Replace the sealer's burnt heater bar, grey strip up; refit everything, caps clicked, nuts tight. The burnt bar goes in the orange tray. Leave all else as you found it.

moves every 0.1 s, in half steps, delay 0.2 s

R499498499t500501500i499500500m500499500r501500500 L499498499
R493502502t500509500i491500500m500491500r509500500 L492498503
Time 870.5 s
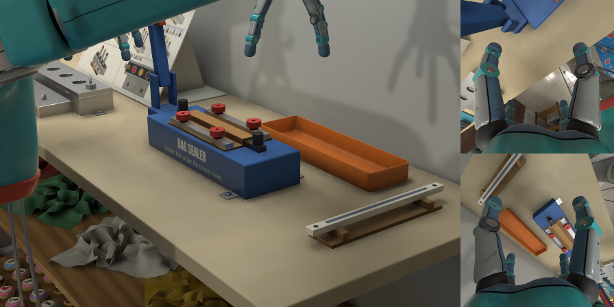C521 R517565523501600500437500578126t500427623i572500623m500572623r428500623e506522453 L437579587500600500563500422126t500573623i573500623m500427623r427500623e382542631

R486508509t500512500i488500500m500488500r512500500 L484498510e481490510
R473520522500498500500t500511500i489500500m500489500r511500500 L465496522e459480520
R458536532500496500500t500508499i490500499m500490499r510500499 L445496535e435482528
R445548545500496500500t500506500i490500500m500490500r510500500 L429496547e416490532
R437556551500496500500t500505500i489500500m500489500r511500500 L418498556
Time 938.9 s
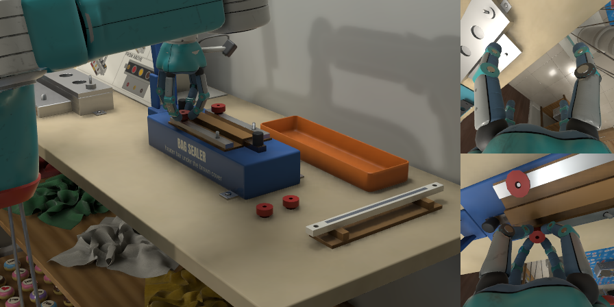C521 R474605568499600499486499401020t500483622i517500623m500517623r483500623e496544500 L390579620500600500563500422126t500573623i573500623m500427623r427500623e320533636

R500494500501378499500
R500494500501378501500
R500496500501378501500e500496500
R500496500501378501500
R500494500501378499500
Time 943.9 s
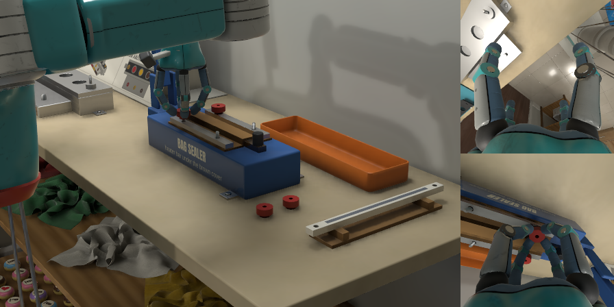C521 R474603568500600500484500599020t500483623i517500623m500517623r483500623e496546500 L390579620500600500563500422126t500573623i573500623m500427623r427500623e320532636

hold
R499484499500504500500
R500474494500510500500
R504470477500530500500
R508474454500554500500
R514482424500570500500
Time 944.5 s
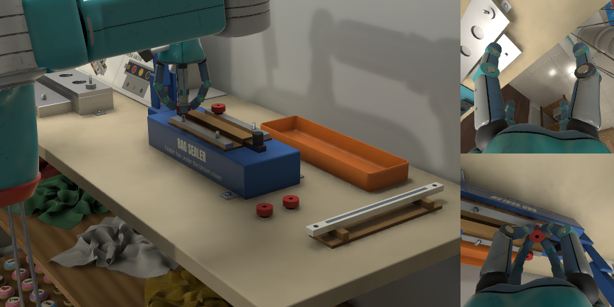C521 R475599565500600500500500600020t500483623i517500623m500517623r483500623e498543498 L390579620500600500563500422126t500573623i573500623m500427623r427500623e320532636

R518492401500578500500
R519496391500582500500
R520498390499582501500
R520504390499586501500i486499493m500487493r515499493e523486395
R519512394497590500500i486499493r515499493
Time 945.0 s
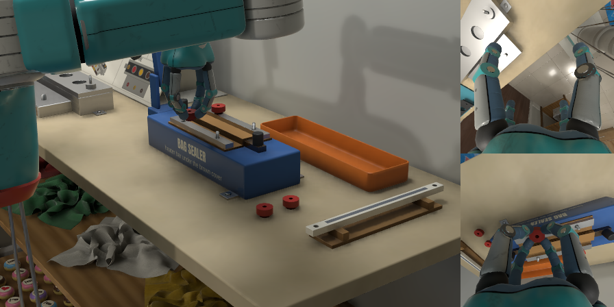C521 R479598542500600501561499580020t500483623i517500623m500517623r483500623e507541475 L390579620500600500563500422126t500573623i573500623m500427623r427500623e320533636

R517532405497596500500i486499493r514499493
R512554423500600500500i486499494m500487494r515499493
R506576454500592500500i486499494r515499493
R502584483499578501500i486498494r515498493
R500572497499550501500i486498494r515498493
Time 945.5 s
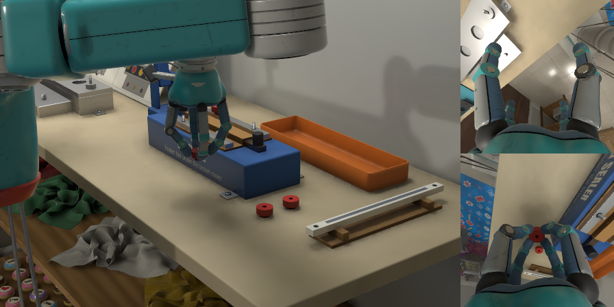C521 R483609519500600501600500506020t500483623i517500623m500517623r483500623e510543454 L390579620500600500563500422126t500573623i573500623m500427623r427500623e320532636

R500552500500524500500i486498494r515498493
R499532499501508499500i486498493r515498493
R499518499i486498493r514498493
R500508500i486498493r514498493
Ri486498493r515498493
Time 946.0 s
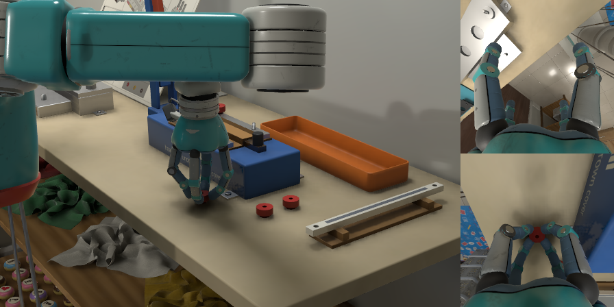C521 R483623519500600500598500482020t500483623i517500623m500517623r483500623e510552454 L390579620500600500563500422126t500573623i573500623m500427623r427500623e320532636

Ri486498494r515498493
Ri486498494r515498493
Rt500507497i490499495m500490495r511499495
R499498499t500502499i496499499m500497499r504499499
R499496499t500499500i501500500m500501500r499500500
Rt500498500i502500500m500502500r498500500
R500492500t500497500i503500500m500503500r497500500
R500480500t500496500i504500500m500504500r496500500
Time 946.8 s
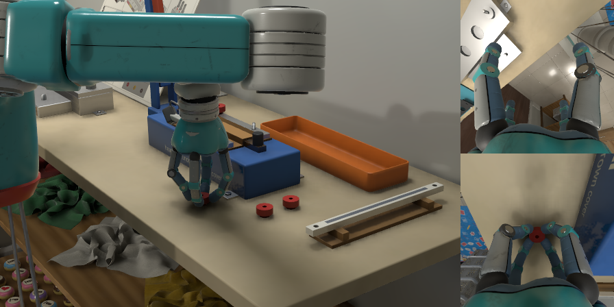C521 R483623519500600500598500482023t500481623i518500624m500518623r481500624e510552454 L390579620500600500563500422126t500573623i573500623m500427623r427500623e320533636

R500468500500508500500t500494500i507500500m500506500r494500500
R499452499500538500500t500496500i505500500e500470497
R499438501500574500500e500462497
R501432508499600499500
R501434514497612500500
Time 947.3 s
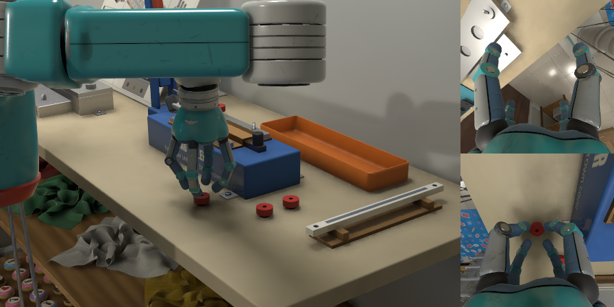C521 R483613519500600501590500455036t500475623i525500624m500524623r475500624e510546454 L390579620500600500563500422126t500573623i573500623m500427623r427500623e320533636

R500440524499616501500
R502450534500618500500t500498500i502500500m500502500r498500500
R504460544500618500500e495478541
R503470554500618500500t500498500m500502500
R504480565500618500500
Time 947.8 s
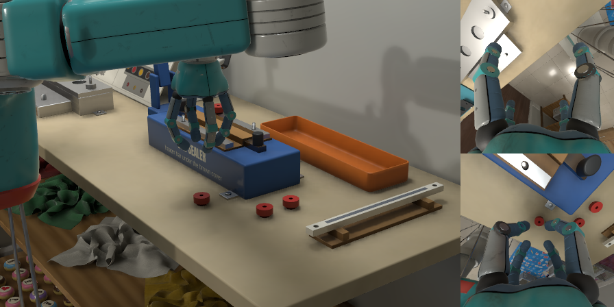C521 R484600526500600500515500401038t500474623i525500624m500526623r474500624e509539460 L390579620500600500563500422126t500573623i573500623m500427623r427500623e320533636

R507490573497618500500
R508496579497618500500
R506496580500618500500
R506498580501618499500
R505498582500618497500
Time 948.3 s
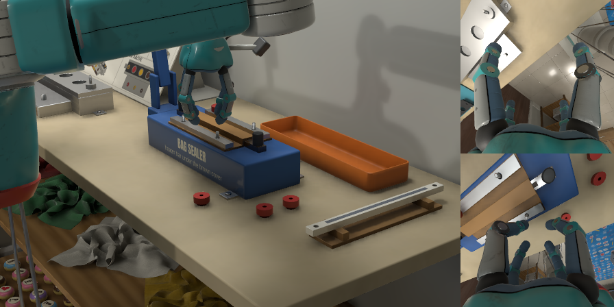C521 R486597545499600499420499440040t500473623i527500624m500527623r473500624e506538478 L390579620500600500563500422126t500573623i573500623m500427623r427500623e320533636

R505498582499618499500
R507496583500620500500
R508498579500618500500
R506500575500614500500
R504504559500596500500
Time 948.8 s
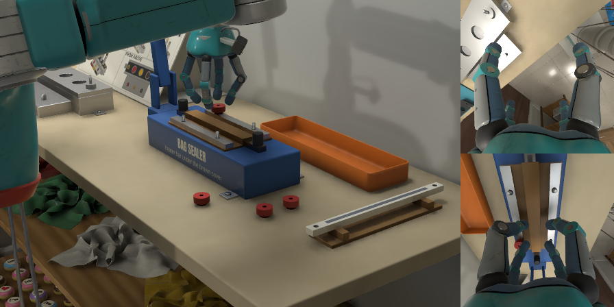C521 R488597567500600500410500544040t500473623i527500624m500527623r473500624e497539498 L390579620500600500563500422126t500573623i573500623m500427623r427500623e320533636

R503510542501576499500
R501518520501546499500
R500526506501522499500
R501528499500510500500
R499522499t500501500i498500500m500499500r502500500
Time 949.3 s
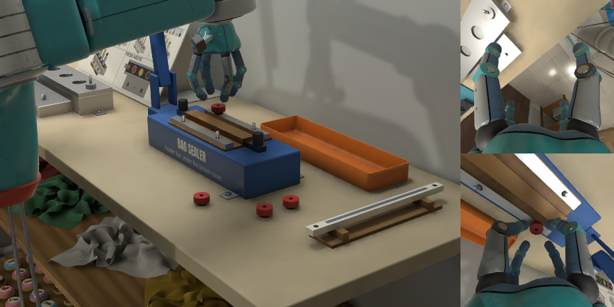C521 R489600579500600500458500591040t500473623i527500624m500527623r473500624e491542507 L390579620500600500563500422126t500573623i573500623m500427623r427500623e320533636

R497512497t500504499i493500498m500494498r507500498
Rt500502500i498500500m500498500r502500500
Rt500504499i494500498m500495499r506500498
Rt500500501i502500500m500501500r499500500
Rt500499500m500501500
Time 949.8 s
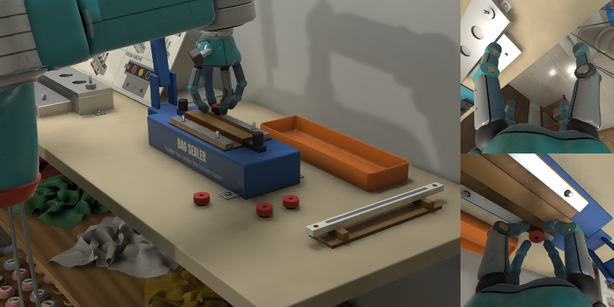C521 R489605579500600500461500592033t500477623i522500622m500523622r478500622e491544507 L390579620500600500563500422126t500573623i573500623m500427623r427500623e320533636

Ri503500501
Rt500499500m500501501
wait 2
R500498500500498500500t500505500i495500500m500495500r504500500
hold
R500498500500496500500t500505500i495500500m500494500
Rt500505500i494500500m500495500r504500500
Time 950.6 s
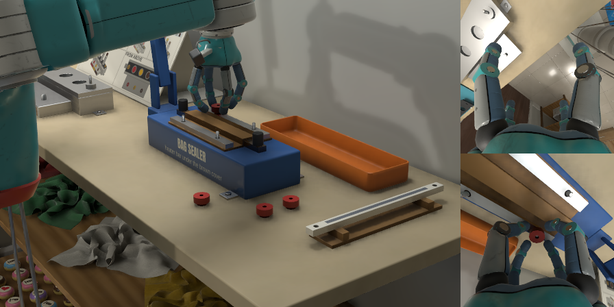C521 R490605579500600500460500592033t500477623i523500623m500523623r477500623e491544507 L390579620500600500563500422126t500573623i573500623m500427623r427500623e320533636

R499496499500498500500t500505500i495500500m500495500r504500500
R499496499501490499500t500505500i494500500m500494500r504500501
R499496499501448499500t500500499i500500499m500499499r504500500
R500498500500406500500t500505498i493500497m500493497r505500498
R500498500500386500500t500512494i482500491m500483491r515500492
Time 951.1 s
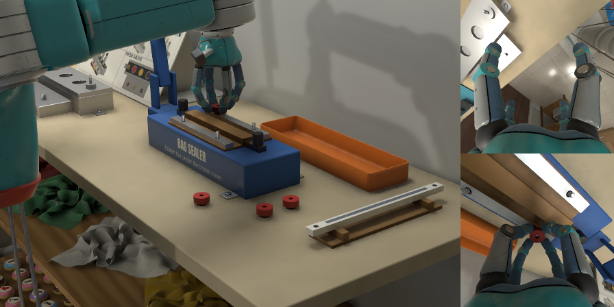C521 R490605579500600500444500583023t500482624i518500624m500518624r482500624e491544507 L390579620500600500563500422126t500573623i573500623m500427623r427500623e320533636

R499498499503380500500t500515492i478500488m500479488r519500489
R499496499503380500500m500480489r517500490
R499496499500380500500t500514493
R499496499500380500500i480500489
R499496499501380499500
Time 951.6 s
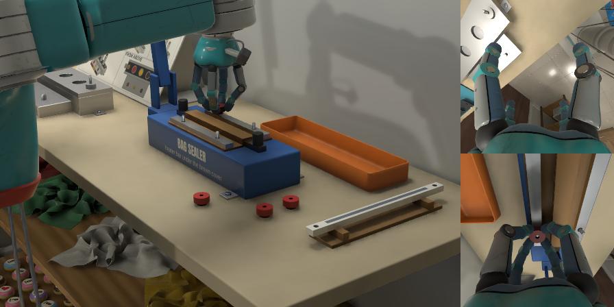C521 R490605579500600500400500502020t500484623i517500623m500517623r484500622e491545507 L390579620500600500563500422126t500573623i573500623m500427623r427500623e320533636

R499496499503380500500
R500496500501380501500
R500496500500380500500
R499496499501378499500
R499496499503378500500t500515492i478500487m500478487r520500489
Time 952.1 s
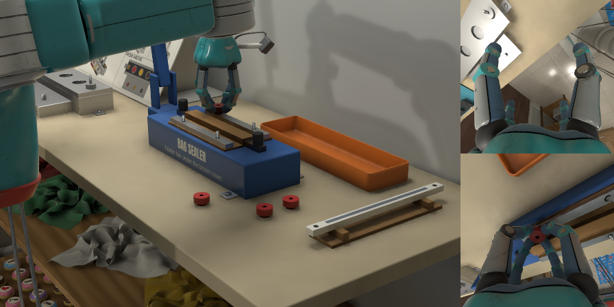C521 R490605579500600499463500407020t500484623i517500623m500517623r483500622e491546507 L390579620500600500563500422126t500573623i573500623m500427623r427500623e320533636

R500496500501380501500t500513493i480500489m500480489r517500490
R500494500500380500500
R500494500501380499500
R500496500503380500500t500515492i478500488m500478488r520500489
R500496500501380501500t500517491i476500486m500476486r523500487
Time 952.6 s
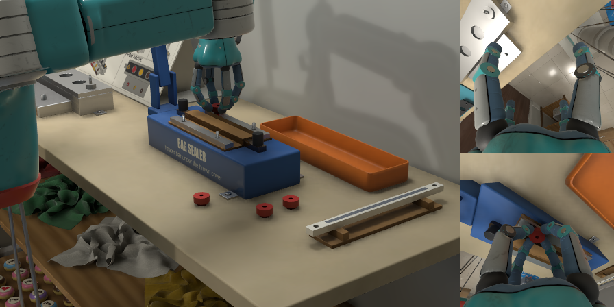C521 R490605579501600500558499419020t500484623i516500623m500517623r483500622e491547507 L390579620500600500563500422126t500573623i573500623m500427623r427500623e320533636

R500494500500378500500t500519489i474500483m500473483r525500484
R500494500500380500500
R500494500501380501500
R499494499503380500500i474500484
R500494500503380500500
